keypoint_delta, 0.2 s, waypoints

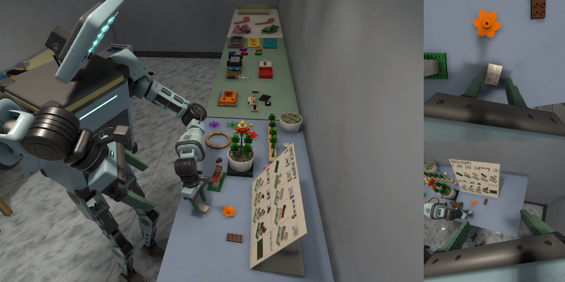R -162 431 388, 55 82 17, 29 0 -96, 110. L -81 929 719, 22 97 -11, -47 1 -88, 47. Base. Camera 1753, -2 63 78, 100 3 0

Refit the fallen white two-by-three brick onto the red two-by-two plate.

R500500500 L501509501499500500499500500 B500500500
